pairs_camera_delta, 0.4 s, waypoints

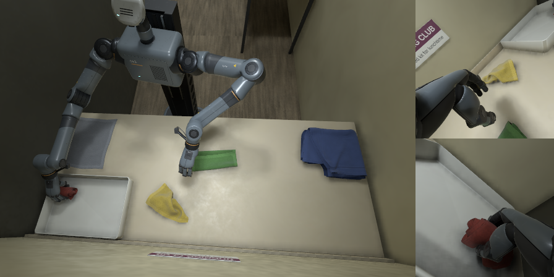R -759 289 1168, 4 43 90, -4 90 -43, 27, tips 17 26 124, 26 69 125, 6 69 125, -14 64 121. L -103 136 1079, 1 45 89, 30 -85 43, 49, tips 17 -14 123, 27 -80 124, 6 -80 125, -16 -80 121. Base. Camera 1196, -4 -39 -92

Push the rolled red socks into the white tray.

R: position x=+1 y=+3 z=+8 grip=-1 thumb thumb_x=+0 thumb_y=+1 thumb_z=+0 index index_x=+0 index_y=+0 index_z=+0 middle middle_x=+0 middle_y=+0 middle_z=+0 ring ring_x=+0 ring_y=+0 ring_z=+0 | L: position x=+0 y=+0 z=+0 grip=+1 thumb thumb_x=+0 thumb_y=+0 thumb_z=+0 index index_x=+0 index_y=+0 index_z=+0 middle middle_x=+0 middle_y=+0 middle_z=+0 ring ring_x=+0 ring_y=+1 ring_z=+0 | base forward=+0 left=+0 turn_left=+0.0
